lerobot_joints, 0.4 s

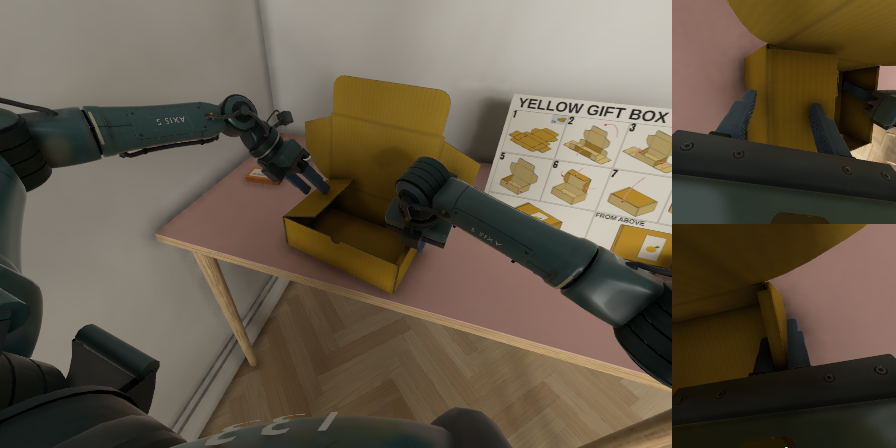R joints 74 2 -78 74 -131 91 76, 548 42 25, 38 -6 -92, -14 -99 1, 9. L joints 101 63 -108 87 -57 52 -3, 555 282 99, 32 -54 -78, -33 -83 44, 62. Torso joints 299. Base. Head 24 41. Camera 106 33 436, 69 30 -65, 40 -92 0
{"right_j1.pos": 73.6, "right_j2.pos": 1.9, "right_j3.pos": -77.9, "right_j4.pos": 74.4, "right_j5.pos": -130.8, "right_j6.pos": 91.4, "right_j7.pos": 76.0, "right_grip.pos": 8, "left_j1.pos": 100.7, "left_j2.pos": 62.6, "left_j3.pos": -107.6, "left_j4.pos": 87.1, "left_j5.pos": -56.7, "left_j6.pos": 52.4, "left_j7.pos": -2.5, "left_grip.pos": 56, "t1.pos": 299.3, "forward.pos": 0.0, "left.pos": 0.0, "turn_left.pos": 0.0, "pan.pos": 23.5, "tilt.pos": 40.9}

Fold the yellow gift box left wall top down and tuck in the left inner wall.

{"right_j1.pos": 73.2, "right_j2.pos": 2.0, "right_j3.pos": -79.3, "right_j4.pos": 75.2, "right_j5.pos": -133.1, "right_j6.pos": 90.7, "right_j7.pos": 77.6, "right_grip.pos": 0, "left_j1.pos": 105.5, "left_j2.pos": 58.9, "left_j3.pos": -116.3, "left_j4.pos": 95.3, "left_j5.pos": -78.0, "left_j6.pos": 48.6, "left_j7.pos": 20.6, "left_grip.pos": 53, "t1.pos": 298.8, "forward.pos": 0.0, "left.pos": 0.0, "turn_left.pos": 0.0, "pan.pos": 23.5, "tilt.pos": 40.9}
